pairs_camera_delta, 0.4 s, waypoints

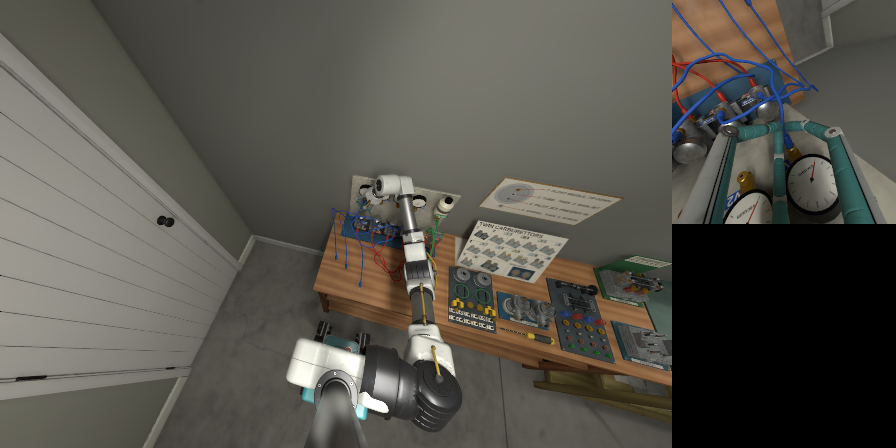R 138 -96 1163, -22 20 95, -33 -93 12, 2, tips 0 -8 200, 6 3 200, -6 -6 198. Base. Camera 1183, 0 -51 -86

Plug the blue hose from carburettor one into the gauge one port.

position x=-2 y=+3 z=-5 rotation rx=+0.1 ry=+0.0 rz=+0.0 grip=+25 thumb thumb_x=+0 thumb_y=-13 thumb_z=-1 index index_x=+12 index_y=+7 index_z=+0 middle middle_x=-13 middle_y=+17 middle_z=+2 | base forward=+0 left=+0 turn_left=+0.0
